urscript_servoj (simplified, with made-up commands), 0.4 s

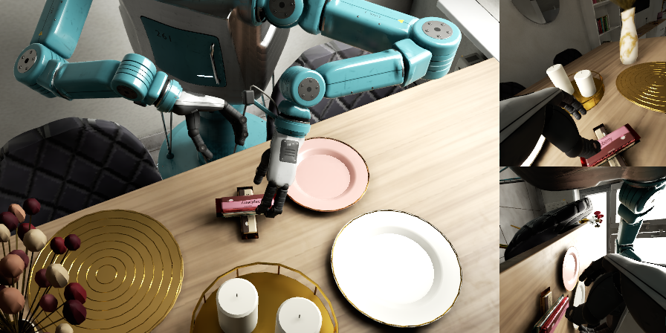R joints 83 -1 -68 98 -100 57 115, 413 216 118, 36 57 -74, -77 63 10, 53, tips 15 13 124, 21 81 125, 4 81 125. L joints 47 90 -27 139 -122 68 -88, 484 327 106, 17 -32 -93, -87 -48 1, 54, tips 15 -12 124, 21 -81 125, 4 -81 125. Torso joints 149. Camera 1037 537 984, -55 -23 -80, -39 92 0
right: servoj([1.4501, -0.0098, -1.1848, 1.7166, -1.7375, 0.9946, 2.0021])
right: rq_move(114)
right: set_thumb([0.015, 0.013, 0.124])
right: set_index([0.021, 0.081, 0.125])
right: set_middle([0.004, 0.081, 0.125])
left: servoj([0.8247, 1.5701, -0.4752, 2.4287, -2.1255, 1.1902, -1.5439])
left: rq_move(111)
left: set_thumb([0.015, -0.012, 0.124])
left: set_index([0.021, -0.081, 0.125])
left: set_middle([0.004, -0.081, 0.125])
set_torso([0.149])

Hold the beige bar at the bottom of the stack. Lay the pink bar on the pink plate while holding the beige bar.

right: servoj([1.4243, -0.0818, -1.3978, 1.7362, -2.3284, 0.8443, 2.6063])
right: rq_move(113)
right: set_middle([0.004, 0.082, 0.125])
left: servoj([0.8190, 1.5398, -0.4811, 2.4356, -2.1595, 1.2135, -1.5572])
left: set_middle([0.004, -0.082, 0.126])
